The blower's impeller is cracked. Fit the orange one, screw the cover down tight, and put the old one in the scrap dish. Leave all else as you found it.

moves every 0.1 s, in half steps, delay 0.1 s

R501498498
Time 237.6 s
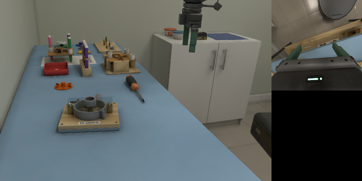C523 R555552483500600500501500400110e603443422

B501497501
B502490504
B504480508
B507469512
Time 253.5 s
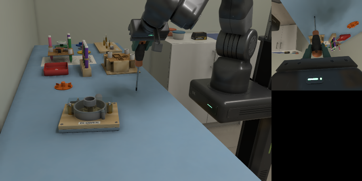C523 R508548456481575563404500472032e575444457

R502508501462500487500
R501508498460500488500
R503508500460500488500
R500506500462500490500
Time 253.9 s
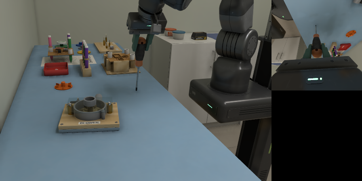C523 R508548456487589543404500472032e580441466

R501506498463500488500
R501506498463500488500
R501506498466500491500
R501506498474500494500
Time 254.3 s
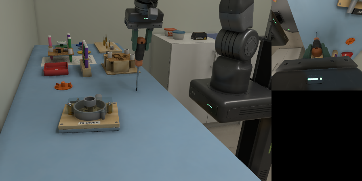C523 R508548455494598520404500472032e582440472

R500506500484500497500
R500506500
R500506500496500499500
R500506500496500499492
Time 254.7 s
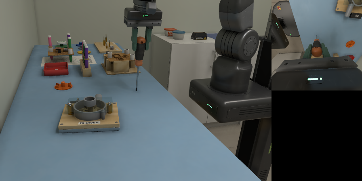C523 R508548455496599514404500472032e583439473

hold
R500504500497500500490
R500492500
R501476498
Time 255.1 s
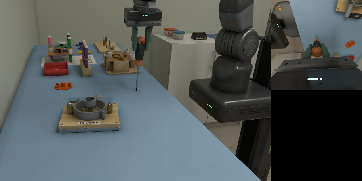C523 R508547455496599513404500472031e583439473

R500452497498502499500
R498440490500506500500
R489448473499516502500
R479464452496526502500
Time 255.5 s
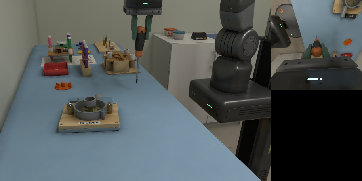C523 R506536451497599512402499480031e586439475

R469476434494536501500
R465480420494544501500
R463480413493546502500
R463480413493546502500
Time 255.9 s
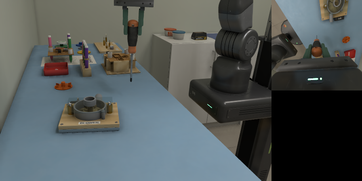C523 R498531433499600509401498513031e578441467

R464480414492548501500
R463480416492548501500
R465480420493544502500
R468482425493540502500
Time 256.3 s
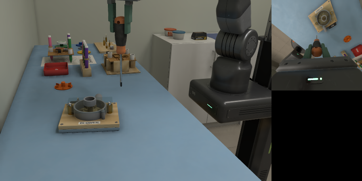C523 R491528416501600504410499543031e569445458

R476486441496532502500
R482490459496524502500
R491500477497514500500
R498508490499506502500
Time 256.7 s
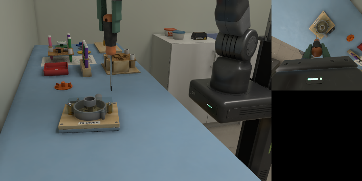C523 R487526406501600502420500559031e564449452

R500508497499502502500
hold
hold
hold
hold
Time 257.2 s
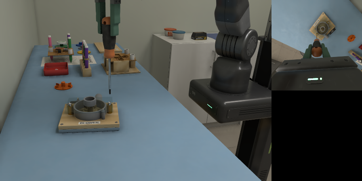C523 R486528405500600501420500560031e564449452

R502498504
R501498506
hold
hold
R503498503
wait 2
R501508506
